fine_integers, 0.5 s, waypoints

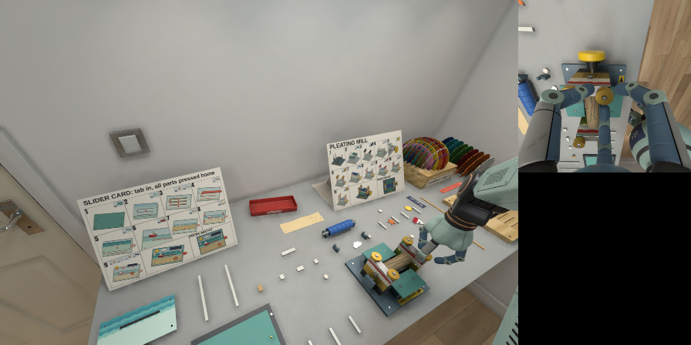R 327 -321 130, 0 -1 -100, -98 20 -1, 36, tips 0 -26 146, 23 13 146, -22 13 146. Base. Camera 61 202 668, 79 -8 -60, -10 -100 0
32706,-32137,12952,19929,-24285,123,3556,0,-2565,14624,2271,1307,14632,-2205,1279,14600,0,0,0

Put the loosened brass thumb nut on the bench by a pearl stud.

32739,-32116,12942,20539,-23771,124,2271,0,-1890,14625,1618,961,14640,-1718,973,14604,-6,12,1
